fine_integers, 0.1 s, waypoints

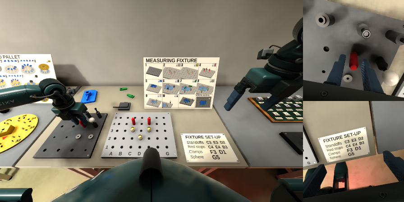R 332 -306 242, 0 0 -100, 0 -100 0, 110. L 402 352 52, 0 0 -100, 0 -100 0, 31. Base. Head 0 44. Camera 111 0 479, 72 0 -69, 0 -100 0
33220,-30623,24250,31381,6,66,11000,40176,35175,5184,-31415,-7,7,3100,0,0,0,-3,7671

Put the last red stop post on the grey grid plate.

33263,-30587,24254,31419,0,2,11000,40168,35185,5214,-31416,-7,2,0,-24,5,1,104,7658
